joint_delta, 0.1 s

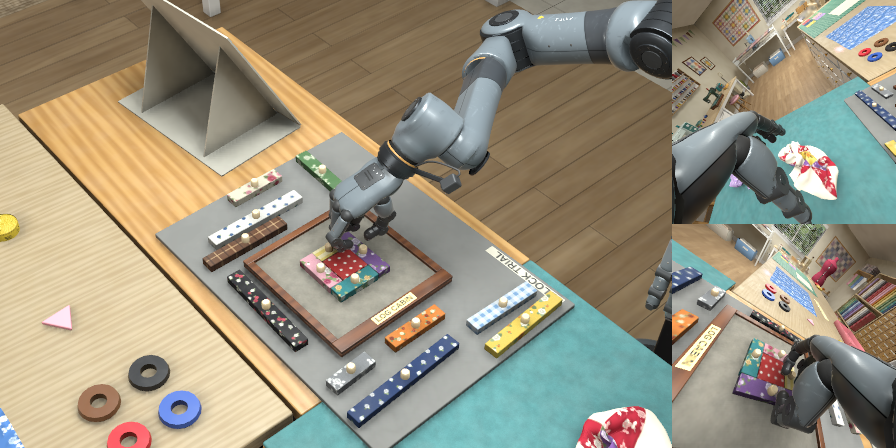R joints -15 64 9 121 32 -72 54, 493 -496 51, 5 -6 -100, 86 -51 8, 11, tips 18 27 107, 26 66 109, 6 44 74, -13 40 66. L joints 101 49 -62 99 -104 94 -110, 505 -29 287, 0 0 -100, -100 0 0, 96, tips 17 13 122, 29 -106 123, 6 -107 125, -18 -107 121. Torso joints 653. Camera 1352 80 1114, -58 -41 -70, -58 81 0

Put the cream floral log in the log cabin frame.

R486510537482533508478501t500500500i500500500m500500500r500500500 L500499499500499500501500 T501
